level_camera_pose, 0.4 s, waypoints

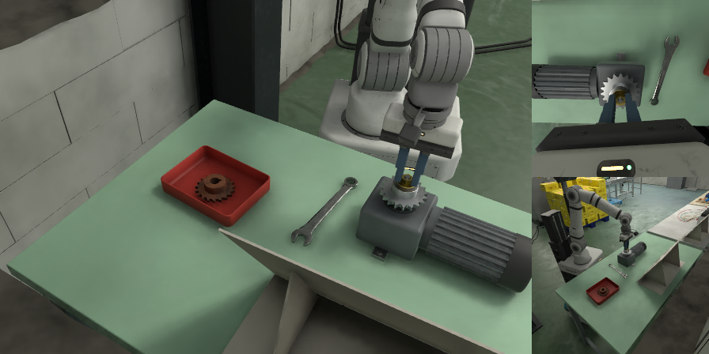R 245 543 606, 1 100 1, -91 0 42, 16. Camera 686, 1 67 74, 100 -1 0
R561636401501600501409500542016

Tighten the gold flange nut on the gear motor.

R561636401501600500457500590011
